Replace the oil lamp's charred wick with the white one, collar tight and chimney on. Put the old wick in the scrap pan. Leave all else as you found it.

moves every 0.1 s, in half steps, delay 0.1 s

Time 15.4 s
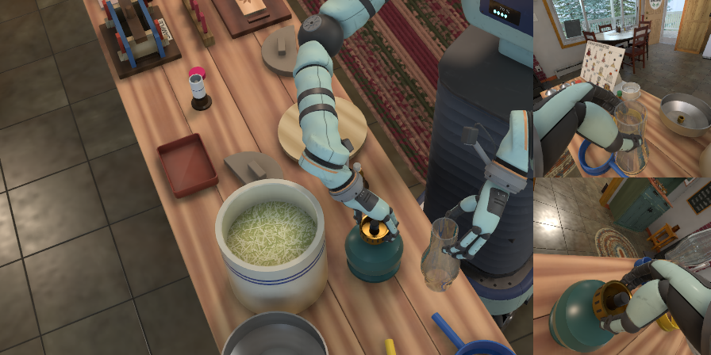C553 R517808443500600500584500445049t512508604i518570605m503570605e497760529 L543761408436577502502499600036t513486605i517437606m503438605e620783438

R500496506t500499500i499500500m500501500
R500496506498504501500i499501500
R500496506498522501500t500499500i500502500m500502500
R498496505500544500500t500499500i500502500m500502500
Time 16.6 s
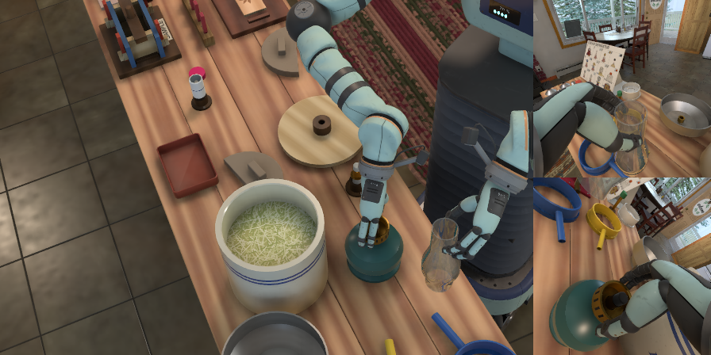C553 R517808443501600500446501416067t512500604i517579605m503579605e494756532 L543761408436577502502499600036t513486605i517437606m503438605e620783438

R500498504501610502500
R502498506501606502500e579498415
R503496507501584502500
R503496507503558501500
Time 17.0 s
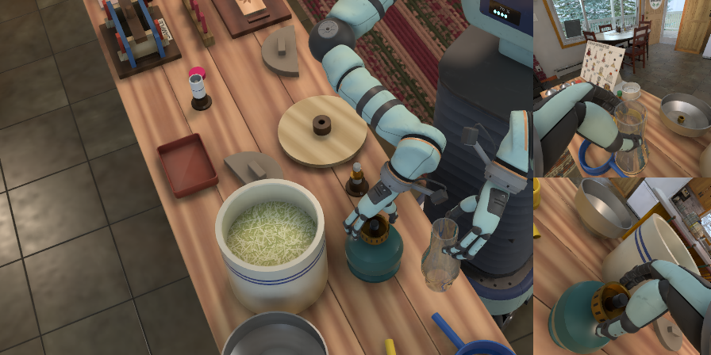C553 R517808443500600499403500476066t512500604i517579605m503579605e505755519 L543761408436577502502499600036t513486605i517437606m503438605e620783438

R501498508503530501500
hold
hold
hold
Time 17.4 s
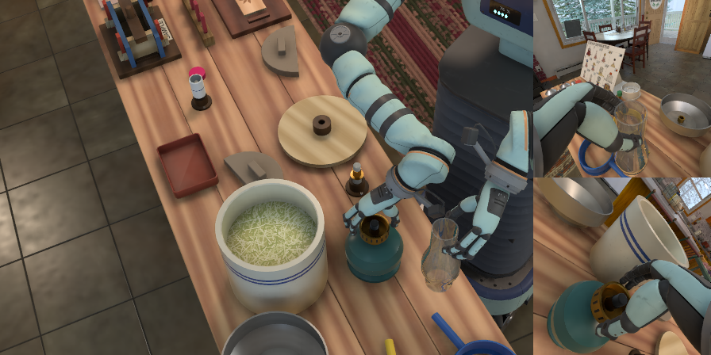C553 R517808443500600500401500489066t512500604i517579605m503579605e508754516 L543761408436577502502499600036t513486605i517437606m503438605e620783438

hold
hold
R503498507
R502498510
hold
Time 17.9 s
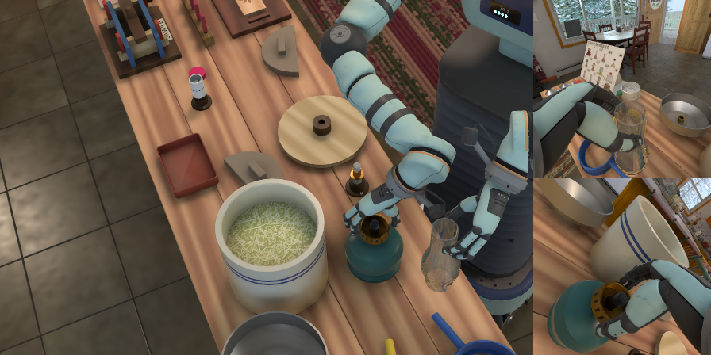C553 R517808444500600501401500489066t512500604i517579605m503579605e508755516 L543761408436577502502499600036t513486605i517437606m503438605e620783438

hold
hold
R502498506499498498500t500505500i500494500m500495500
R504498505
R504498505500498500500t500505500i500494500m500495500
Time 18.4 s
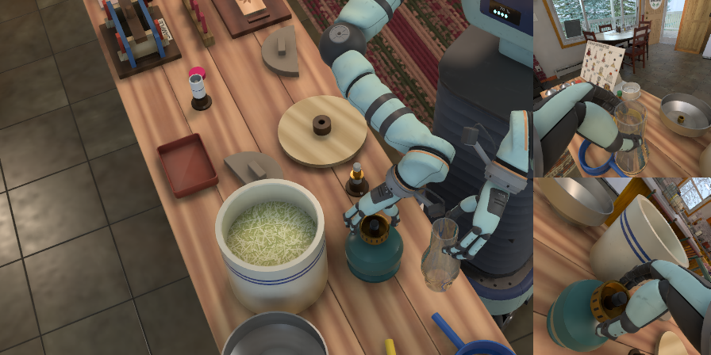C553 R517808444500600501401500488062t512502604i517576605m503577605e507755517 L543761408436577502502499600036t513486605i517437606m503438605e620783438

Rt500505500i500494500m500495500
Rt500505500i500499500m500495500
R502496506498496501500t500505500m500495500
R501496504498480501500t500501500i500499500m501500500
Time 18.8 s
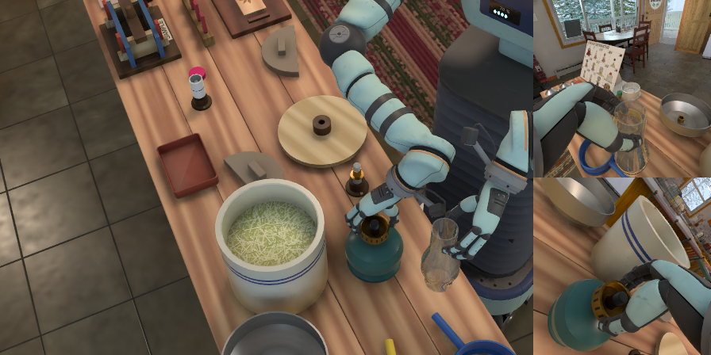C553 R517808443500600501401500487053t512506604i517573605m503571605e507755517 L543761408436577502502499600036t513486605i517437606m503438605e620783438

R501498504500458500500t500506500i500494500m500498499
R500498504499428498500t501512499i500490500m500496499
R500500504499404498500t502517498i500488499m500494499
R500500506500394500500e458504548
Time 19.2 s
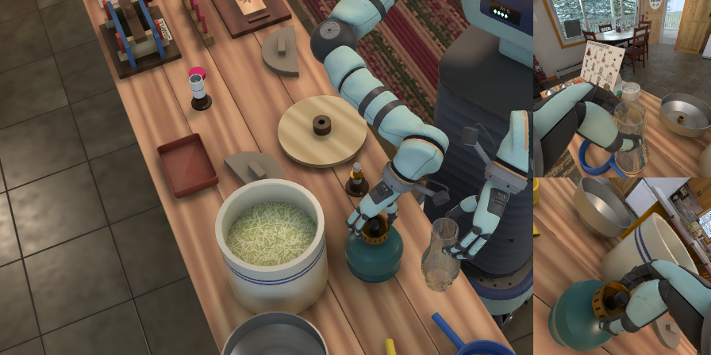C553 R517808443500600500415501448051t512508604i517572605m503571605e499757526 L543761408436577502502499600036t513486605i517437606m503438605e620783438

R502502506500390500500t502518498i500488499m501493499
R501502504499390498500t501517498i500487499
R502502506499392498500 L501496504
R502504506499392498500
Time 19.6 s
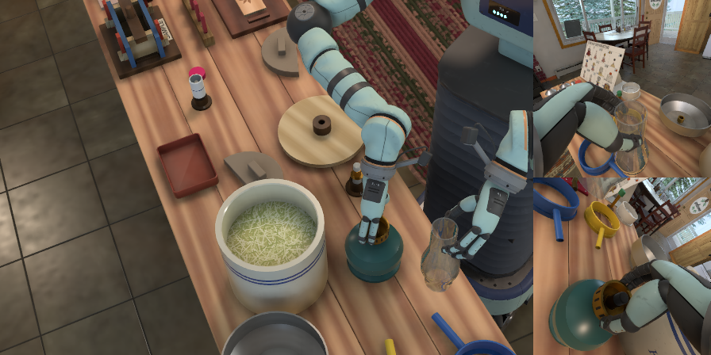C553 R517808443499600501482501402050t512508604i518572605m503571605e490755538 L543761408436577502502499600036t513486605i517437606m503438605e620783438

R500502504502394499500
R500502504502394499500
R502502506501396497500
R503502507499416496500
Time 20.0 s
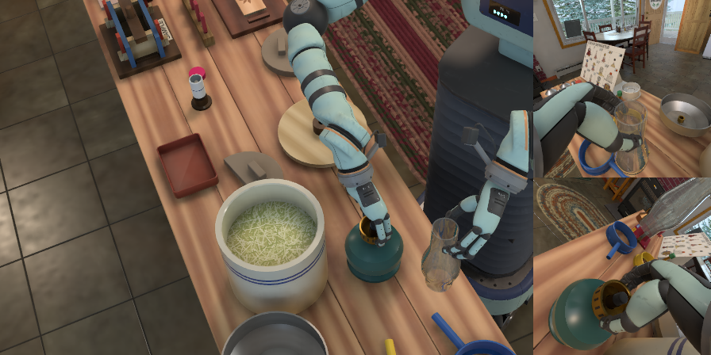C553 R517808443498600501558501419050t513508604i518571605m503570605e493757534 L543761408436577501502499600036t513486605i517437606m503438605e620783438

R503502507499442496500
R503500507501468497500
hold
hold
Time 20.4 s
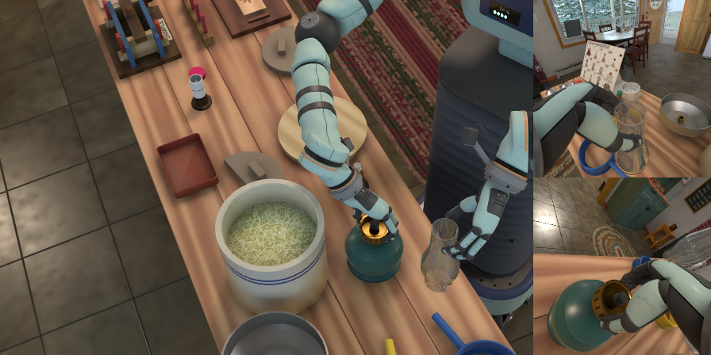C553 R517808443500600499584499446050t513508604i518571605m503570605e496759530 L543761408436577502502499600036t513486605i517437606m503438605e620783438

R503500507502502499500t500513499i499491500m500495500
R503498507502504499500t500504500i500497500m500498500
R503498507500504500500t500499500i500501500m500501500
R503496507500506500500t501499500i500501500
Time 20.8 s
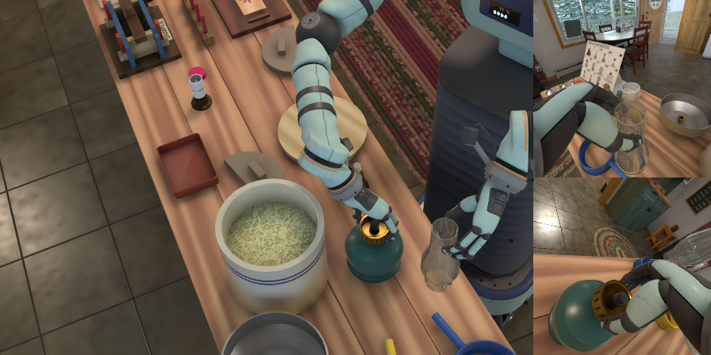C553 R517808443500600500583500445052t512507604i518572605m503571605e496759530 L543761408436577502502499600036t513486605i517437606m503438605e620783438

R502496506500522500500t501498500i500502500m500502500
R502498506500544500500t501498500i500502500m500502500
R500498506503572501500t501494500i500505500m500505500
R500498504501596502500t501494500i500505500m500506500
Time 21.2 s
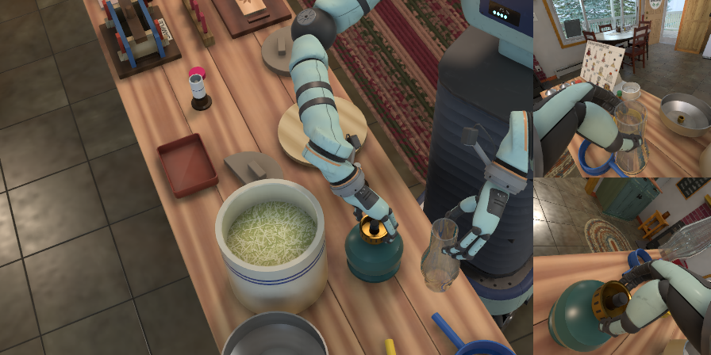C553 R517808443499600501567501425057t512505604i518574605m503573605e492757536 L543761408436577502502499600036t513486605i517437606m503438605e620783438

R501498504498604501500t500496500
R504498505499602498500
R501498504497604499500
R499498503498608501500
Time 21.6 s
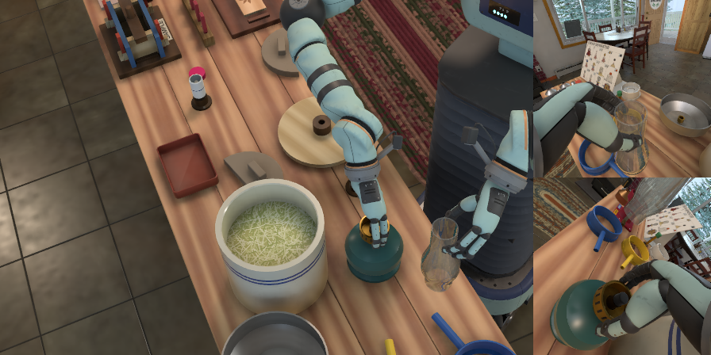C553 R518808444500600502496502400066t513500604i518579605m503579605e490751537 L543761408436577502502499600036t513486605i517437606m503438605e620783438

R501498504498610501500
R501500504500610500500
R501498504501610502500e571500416
R500498506501606502500
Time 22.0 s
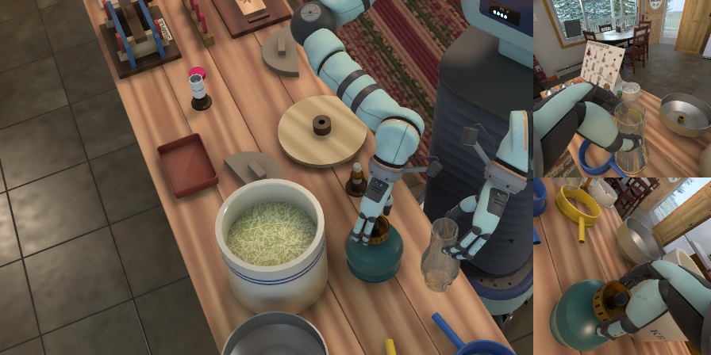C553 R517808443501600500423501436066t513500604i518579605m503579605e499752524 L543761408436577502502499600036t513486605i517437606m503438605e620783438

R500496506501586502500
R503498507503560501500
R503498507503532501500
R503498507500512500500
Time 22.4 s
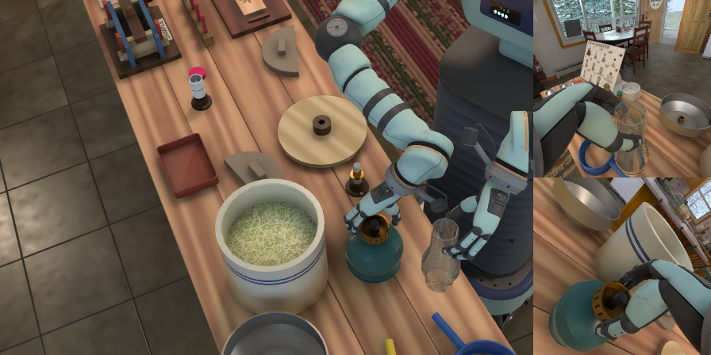C553 R518808443500600500401500487066t513500604i518579605m503579605e507750515 L543761408436577502502499600036t513486605i517437606m503438605e620783438

hold
R500498506 Lt500488498
Rt500503500i500497500m500498500
R500498506500498500500t500506500i500494500m500495500
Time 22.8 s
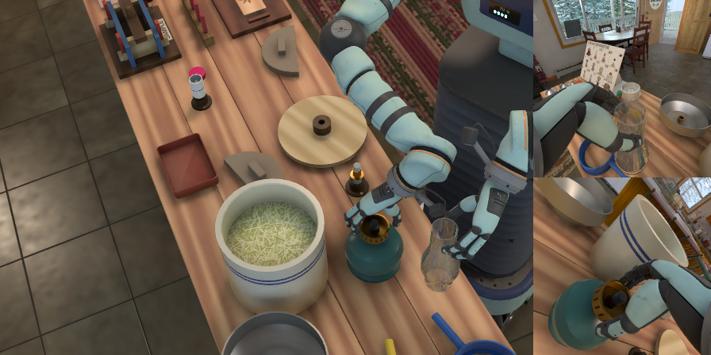C553 R517808443500600500401500489066t513500604i518579605m503579605e507750515 L543761408436577502502499600036t512486605i517437606m503438605e620783438

R500498506500496500500t500506500
R500500504500496500500t500506500i500494500m500495500
Rt500506500i500495500m500495500
R500498506t500505500i500499500m500495500
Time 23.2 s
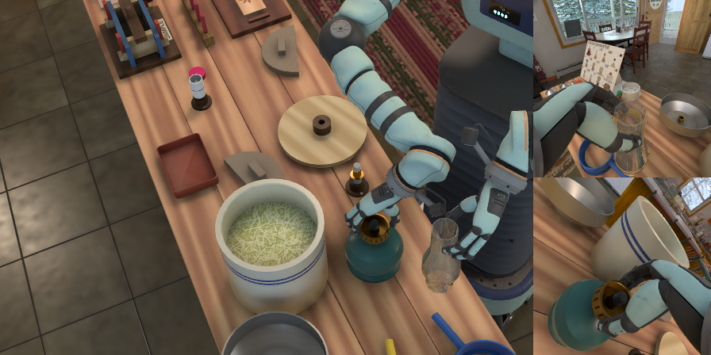C553 R517808443500600500401500487054t513506604i518573605m503573605e507751516 L543761408436577502502499600036t512486605i517437606m503438605e620783438

R500498506500498500500t500500501m500495500
R500498506500482500500t500504500i500497500m500499500
R500498504500460500500t500511500i500492500m500498500
R501498504499430498500t500518498i500488499m500496499
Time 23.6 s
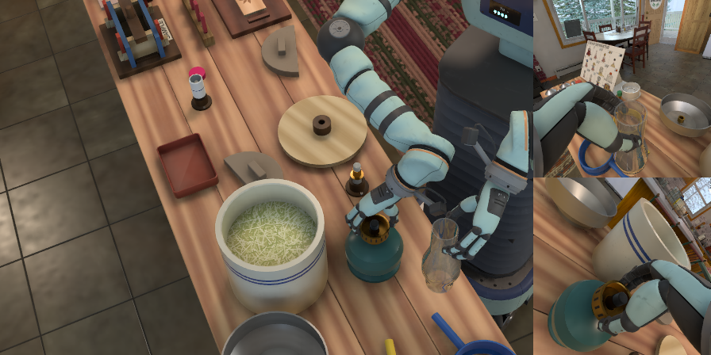C553 R517808443500600501403500477053t513506605i518572605m503571605e504751518 L543761408436577502502499600036t512486605i517437606m503438605e620783438

R500500504499406498500t501519498e459512545
R500500504498394501500i500488499m501495499 Lt502489498
R500502504498392501500
R500502504499392498500
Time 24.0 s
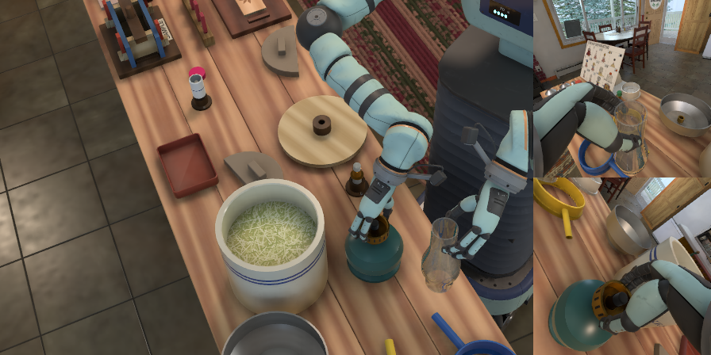C553 R517808443499600501441500419050t513508605i518571605m503571605e493753532 L543761408436577502502499600036t512486605i517437606m503438605e620783438

R502504506501392497500
R502504506501394497500
R500502506499396498500
R500502504499396498500
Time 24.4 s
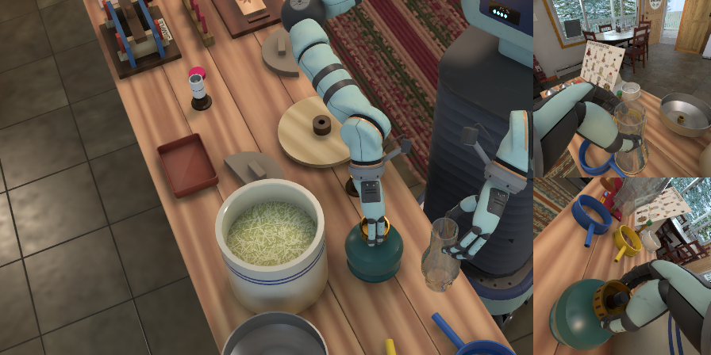C553 R517808443499600501519501402050t512508604i518572605m504571605e489752538 L543761408436577502502499600036t512486605i517437606m503438605e620783438

R500502504499396498500
R502502506499412496500
R503502507501436497500
R503502507502464499500
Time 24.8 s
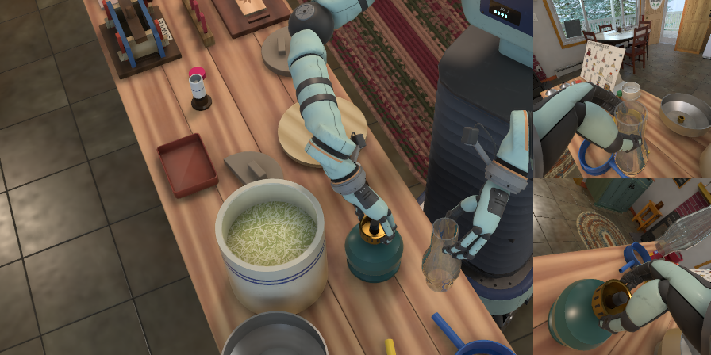C553 R517808443500600499578500437050t513508605i518572605m504571605e495757531 L543761408436577501502499600036t512486605i517437606m503438605e620783438

hold
hold
R503500507t501514499i499489500
R503498507502504499500t501506500i500496500m500498500
